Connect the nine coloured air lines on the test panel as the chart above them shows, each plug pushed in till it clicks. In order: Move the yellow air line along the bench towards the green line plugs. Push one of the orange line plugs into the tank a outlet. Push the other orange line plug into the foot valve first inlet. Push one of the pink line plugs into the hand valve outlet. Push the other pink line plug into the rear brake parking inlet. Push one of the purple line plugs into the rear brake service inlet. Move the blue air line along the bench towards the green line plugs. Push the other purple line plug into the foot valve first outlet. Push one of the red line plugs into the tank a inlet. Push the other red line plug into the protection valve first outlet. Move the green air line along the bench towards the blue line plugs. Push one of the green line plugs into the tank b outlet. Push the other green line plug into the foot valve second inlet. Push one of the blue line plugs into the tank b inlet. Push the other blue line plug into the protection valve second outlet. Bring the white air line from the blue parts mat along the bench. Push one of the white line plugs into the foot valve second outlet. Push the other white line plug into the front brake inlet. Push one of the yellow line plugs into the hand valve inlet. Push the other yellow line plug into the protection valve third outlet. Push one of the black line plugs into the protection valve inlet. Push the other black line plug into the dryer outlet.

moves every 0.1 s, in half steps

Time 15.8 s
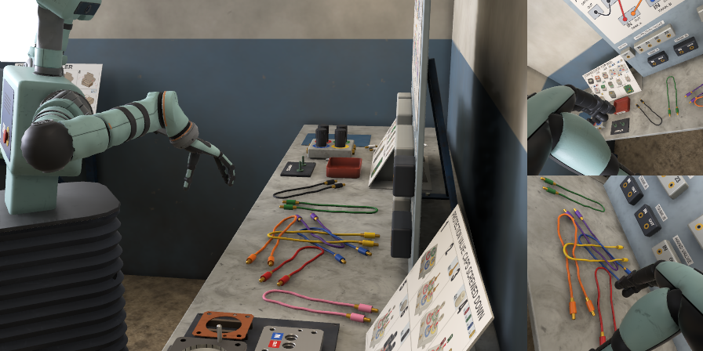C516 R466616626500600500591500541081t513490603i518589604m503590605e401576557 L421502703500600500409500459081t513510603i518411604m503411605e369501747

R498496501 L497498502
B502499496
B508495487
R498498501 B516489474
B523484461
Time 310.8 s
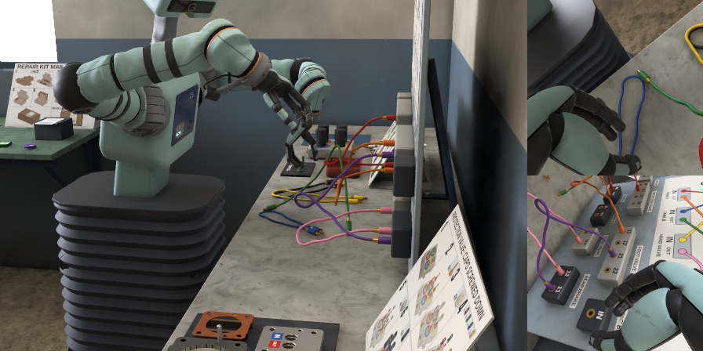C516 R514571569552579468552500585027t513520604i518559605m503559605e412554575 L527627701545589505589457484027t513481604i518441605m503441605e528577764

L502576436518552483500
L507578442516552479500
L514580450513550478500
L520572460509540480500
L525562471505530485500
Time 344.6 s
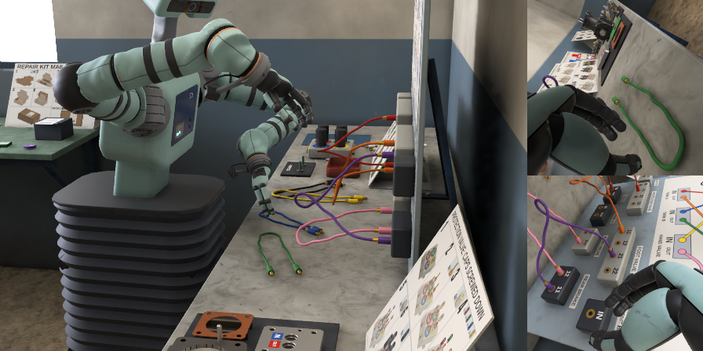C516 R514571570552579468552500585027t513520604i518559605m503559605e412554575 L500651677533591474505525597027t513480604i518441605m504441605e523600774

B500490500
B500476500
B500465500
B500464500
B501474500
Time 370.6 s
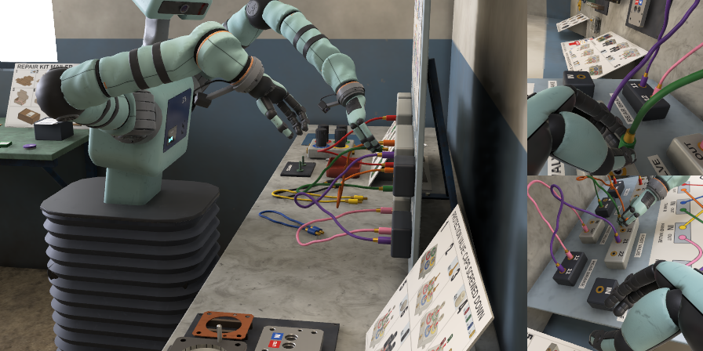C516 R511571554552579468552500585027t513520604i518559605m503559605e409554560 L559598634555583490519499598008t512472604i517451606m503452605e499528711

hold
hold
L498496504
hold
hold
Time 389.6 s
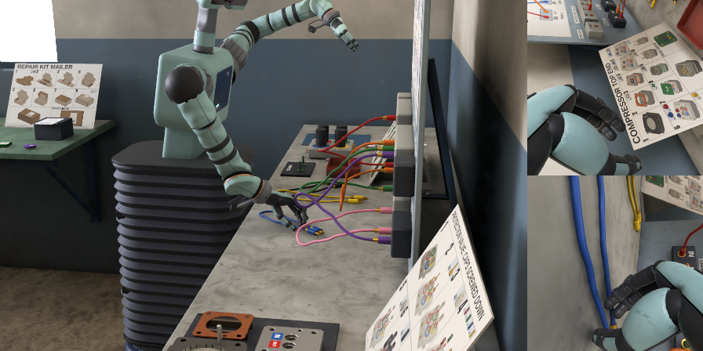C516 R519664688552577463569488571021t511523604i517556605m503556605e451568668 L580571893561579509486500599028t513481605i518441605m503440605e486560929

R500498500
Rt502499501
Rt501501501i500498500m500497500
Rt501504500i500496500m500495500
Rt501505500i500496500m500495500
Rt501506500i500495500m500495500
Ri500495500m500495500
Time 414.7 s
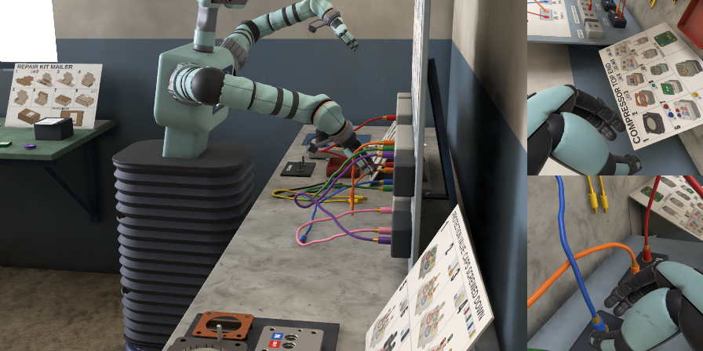C516 R565628688556575465533519592027t513519604i518559606m503559605e466569670 L580571893561579509486500599028t513481605i518441605m503440605e486560929

R425496479512552500500
R428518473513554499500
R432534471512554497500
R436544471511556496500
R439544471511556496500
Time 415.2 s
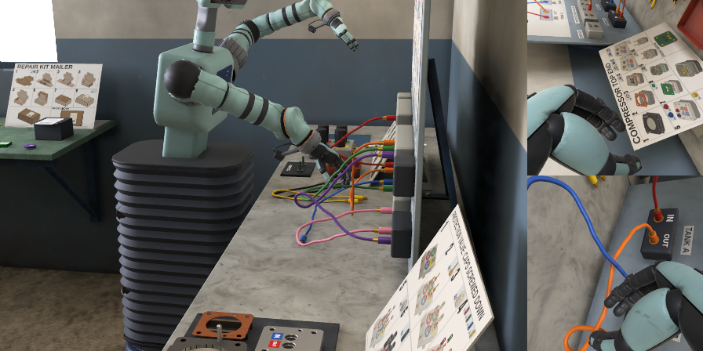C516 R544636680533579449578508562027t513519604i518559606m503559605e450564668 L580571893561579509486500599028t513481605i518441605m503440605e486560929

R436544471510556494500
R436542471509556492500
R435540473508556490500
R433538473506556490500
R433538473506556490500
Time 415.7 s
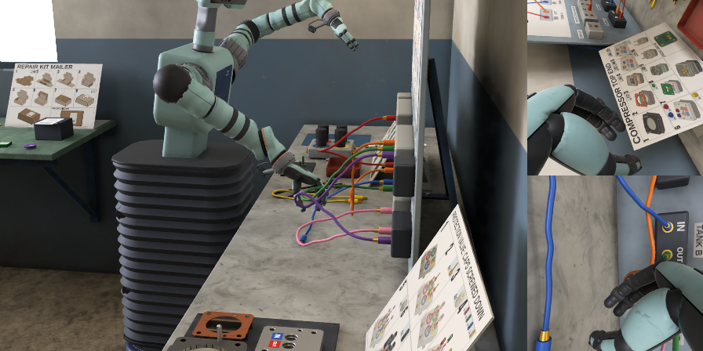C516 R525648672511582443599497514027t513519604i518559606m503559605e444567668 L579571893561579509486500599028t513481605i518441605m503440605e486560929

R433538473506556490500
R443538474506556490500
R457536479503552489500
R480530486500540493500e528532497
R502520492500526496500e531526498
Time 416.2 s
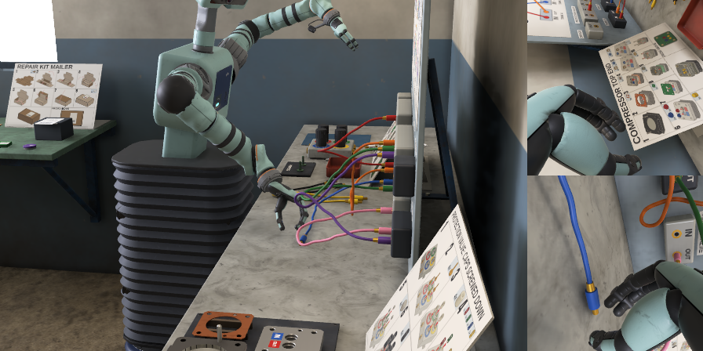C516 R514658666494584445595488470027t513519604i518559606m503559605e446573667 L579571893561579509486500599028t513481605i518441605m503440605e486560929

R524508493e525524499
R535500493500504500500
R534498494
R527498495
R514496496
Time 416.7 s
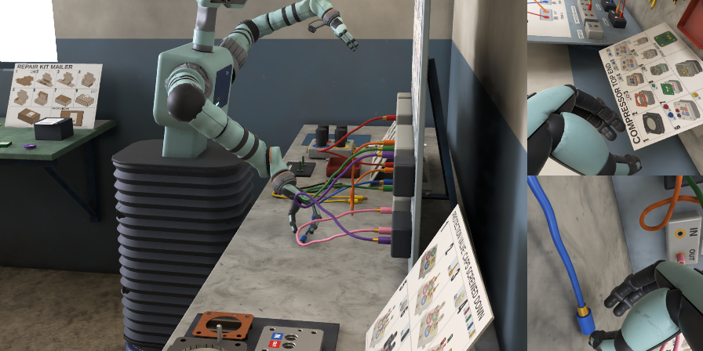C516 R522658664492584446594488467027t513519604i518559606m503559605e452578667 L579571893561579509486500599028t513481605i518441605m503440605e486559929

hold
hold
R498498501
R498500501
R497510499
R496520500502500499500
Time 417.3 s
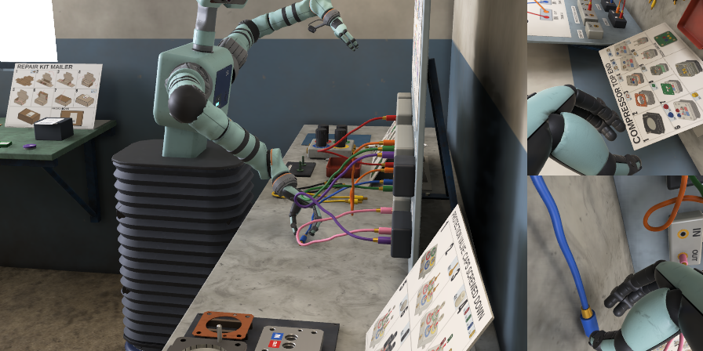C516 R522660664492584446594488467027t513519604i518559606m503559605e452579667 L579571893561579509486500599028t513481605i518441605m503440605e486559929

R496520500
R497516499
R498512501
R498506501
hold
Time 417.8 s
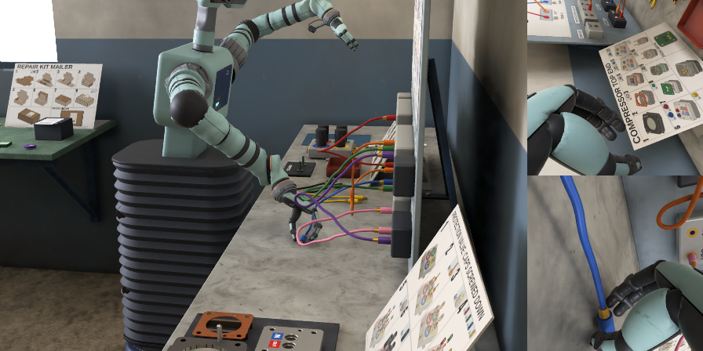C516 R522664664492584446594488467027t511519604i518559606m503559605e453582667 L579571893561579509486500599028t513481605i518441605m503440605e486559929

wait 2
Rt502504501i500494500m500495500
hold
Ri500494499m500495500
Rt502506500i500493500m500495500
Rt502507500m500495500
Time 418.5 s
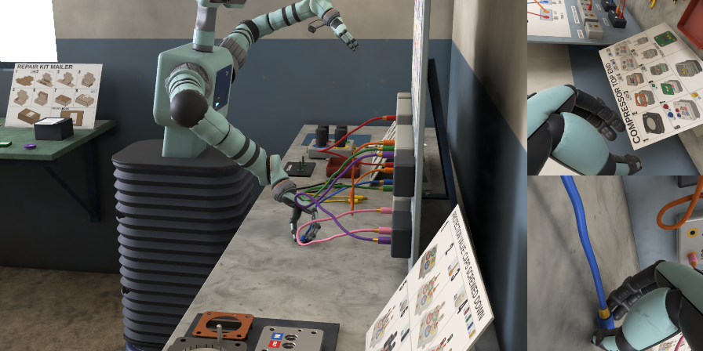C516 R522664665492584446594488467017t511523605i518552605m503553605e453582667 L579571893561579509486500599028t513481605i518441605m503440605e486559929

Rt502507500i500495500m500495500
Rt501502500i500496500m500495500
Rt501501499i500498499m500495500
Rt502508498i500494498m500499499
Rt502516495i500490496m500498498
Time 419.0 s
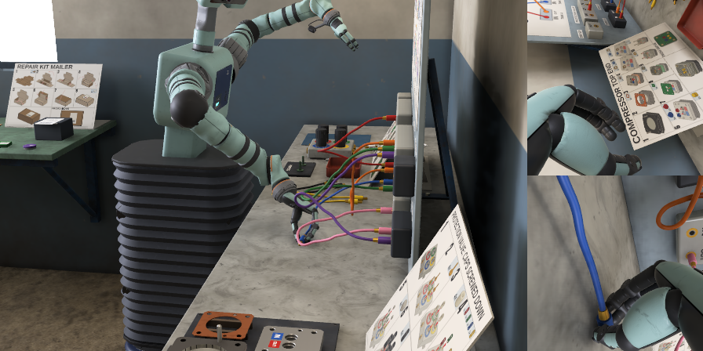C516 R522664664492584446594487467011t512525605i518549606m503548606e453582667 L580571893561579509486500599028t513481605i518441605m503440605e486559929

Rt503523492i499486495m501496497
Rt503522492i499486494m501494497
Ri499485494
Rt503520493m500493497
R496500500i498486494
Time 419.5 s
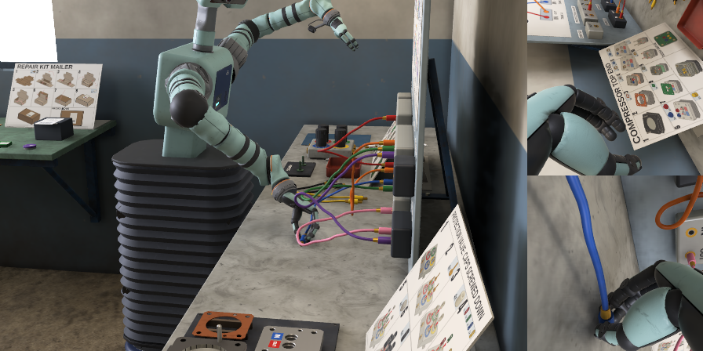C516 R522664664492584446593487467008t512528605i519548606m504549605e453582667 L579571893561579509486500599028t513481605i518441605m503440605e486559929

hold
hold
hold
hold
R499492498
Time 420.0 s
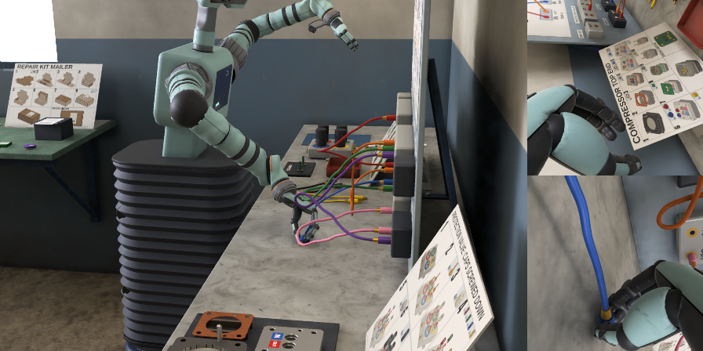C516 R522664664492584446594488467008t511528605i517548606m503549605e453582667 L580571893561579509486500599028t513481605i518441605m503440605e486559929

R497484499
R487474501t503515495i500489496m501496498
R475470505
R465480507
R460490507t502515495
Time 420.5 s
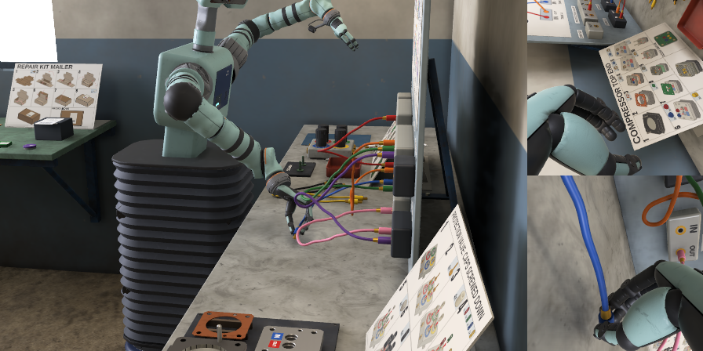C516 R517659665492584446594488467008t512528605i518548606m504549605e449577667 L580571893561579509486500599028t513481605i518441605m503440605e486559929

R472482507500494500500
R488468507500484500500
R508446518497468499500
R525426530496454498500
R545422536496446498500t502516495m500495498
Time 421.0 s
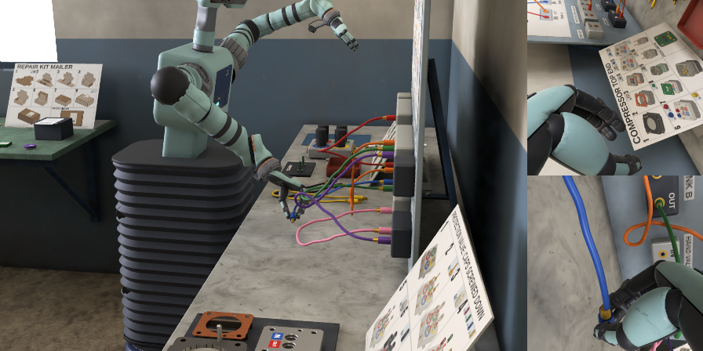C516 R517648670505583444598486489008t512528605i518548606m504549605e441566668 L580571893561579509486500599028t513481605i518441605m503440605e486559929

R561428540496444498500t502518494i499487495
R568436541498444497500t502519493i499486494m500494497
R574438538500444496500t503520492
R574438538500444496500
R571438537500444496500
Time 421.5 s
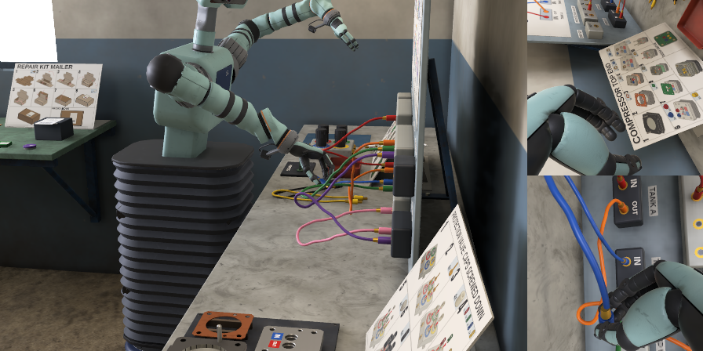C516 R537630681535581453590485541008t512528605i520547606m503549605e440561669 L580571893561579509486500599028t513481605i518441605m503440605e486559929

R561442532499450494500
R550446529499458494500
R544450527501462495500
R539454526501466495500
R536458525500468496500
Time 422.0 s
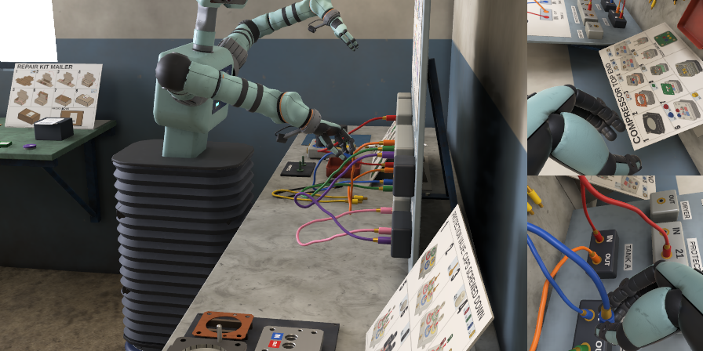C516 R550618689552579469569482570007t511528604i520547606m503550605e446560669 L580571893561579509485500599028t513481605i518441605m503440605e486559929

R531460526501470497500
R534456531501466497500
R544444543500454496500
R553438550501448495500
R555446546503454493500t505519493i497486494m500492497
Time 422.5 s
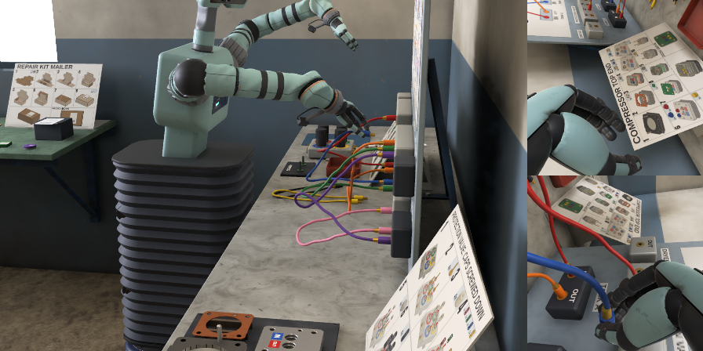C516 R563604700563577493534481592007t511529604i520547606m503550605e458565669 L579571893561579509485500599028t513481605i518441605m503440605e486559929

R551460535504466495500
R536478518502482499500e550528510
R521490504e532522507
R507496500
hold
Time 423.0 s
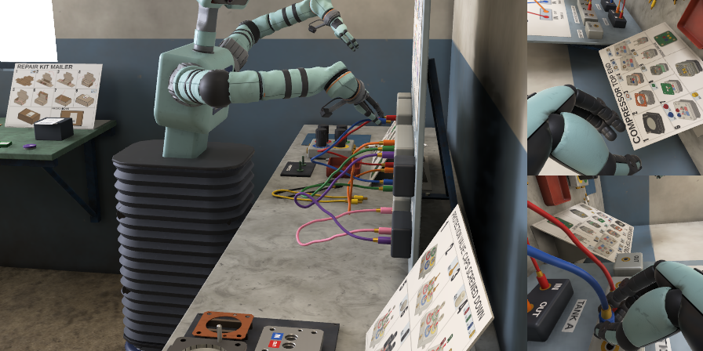C516 R573598705564576504518479596007t512528604i520547606m503549605e470570671 L580571893561579509486500599028t513481605i518441605m503440605e486560929

Rt504515495i497488495m501495498
Rt504514495i497489495
hold
hold
R499498498
